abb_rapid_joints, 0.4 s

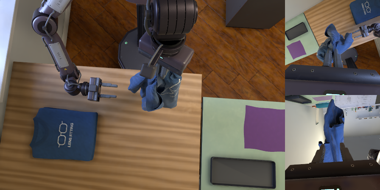R joints 52 45 -113 58 66 67 99, 485 -157 1053, 5 100 7, -100 5 0, 40. L joints 170 -7 -147 75 -41 78 -37, 505 24 1532, 25 0 -97, -49 -86 -13, 5. Torso joints 908. Base. Camera 644 -22 2074, -14 0 -99, -5 100 1
T_ROB_R: MoveAbsJ [52.3,44.6,-113.0,58.3,66.1,67.4,99.4], vmax, fine, tool0;
T_ROB_R: g_MoveTo 40.2;
T_ROB_L: MoveAbsJ [170.1,-7.1,-146.5,74.9,-40.8,77.8,-37.2], vmax, fine, tool0;
T_ROB_L: g_MoveTo 4.6;
Set_torso [908.1];
Set_base [0.0,0.0,0.0];

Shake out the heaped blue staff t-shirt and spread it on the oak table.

T_ROB_R: MoveAbsJ [46.7,34.8,-101.5,48.9,61.7,75.8,99.6], vmax, fine, tool0;
T_ROB_R: g_MoveTo 36.1;
T_ROB_L: MoveAbsJ [170.2,-7.1,-146.5,74.9,-40.8,77.8,-37.2], vmax, fine, tool0;
T_ROB_L: g_MoveTo 4.2;
Set_base [0.0,0.1,0.0];
